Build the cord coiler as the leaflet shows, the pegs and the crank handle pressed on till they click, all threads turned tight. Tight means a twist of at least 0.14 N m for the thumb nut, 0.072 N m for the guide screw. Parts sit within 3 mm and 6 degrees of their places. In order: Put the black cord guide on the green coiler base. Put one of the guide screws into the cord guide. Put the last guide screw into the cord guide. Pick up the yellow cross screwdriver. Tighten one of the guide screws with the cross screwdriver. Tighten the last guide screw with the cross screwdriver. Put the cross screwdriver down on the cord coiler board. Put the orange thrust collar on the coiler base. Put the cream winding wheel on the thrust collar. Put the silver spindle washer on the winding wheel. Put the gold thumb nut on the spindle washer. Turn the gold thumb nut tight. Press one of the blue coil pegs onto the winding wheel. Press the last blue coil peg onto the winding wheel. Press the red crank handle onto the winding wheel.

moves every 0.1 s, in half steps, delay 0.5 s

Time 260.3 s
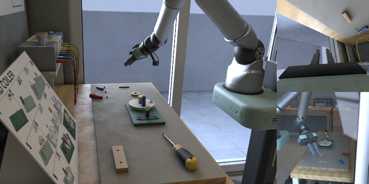C519 R488579588437564543444500417021e546483496

R493494491507486486500
R491500488509480480500
R486506485509476476504
R486508486509476476500
R488508487508476477500e506490519
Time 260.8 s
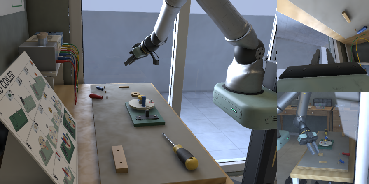C519 R488577587437566542446503416024e548480497

R488508485508474477500
R486508485507472479500
R486508486507472479500
R486510486507472479500
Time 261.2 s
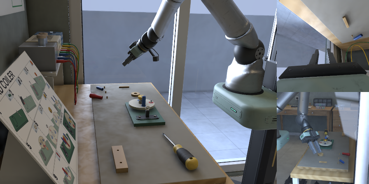C519 R485578584442573537462516409028e551476502

R486508485505472480500
R488508485505472480500
R488508487505472480500
R488508487505470480500
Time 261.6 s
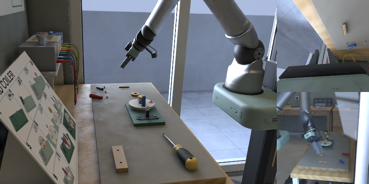C519 R482580581448580531485527405028e551475506

R488508485504470482500
R488508485504470482500
R486508486502470482500
R486508486502470484500
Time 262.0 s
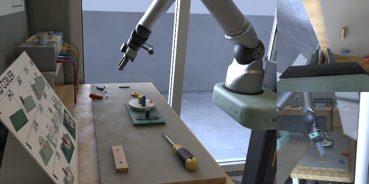C519 R479581578455586524510531406028e548478505

R486508485501468485500
R486508485501468485500
R488508485499468485500
R488506485498468487500
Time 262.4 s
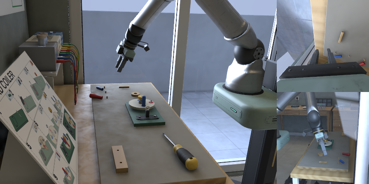C519 R476583575463591517537531412028e544482504

R488506487498466487500
R486508485498466489500
R486508485498468489500
R488506485496468488500
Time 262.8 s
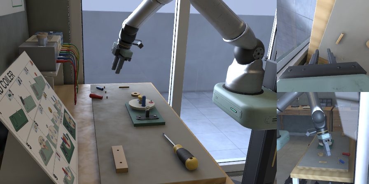C519 R473585571471595510560526424028e541485506

R486508485495466490500
R486506486494466492500
R488506485494466492500
R488506485494466492500
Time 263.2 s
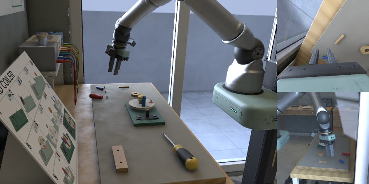C519 R471587568479598502580518443028e538488509

R488506485493468491500
R488506487493468491500
R486506486492466493500
R486506485489466494500
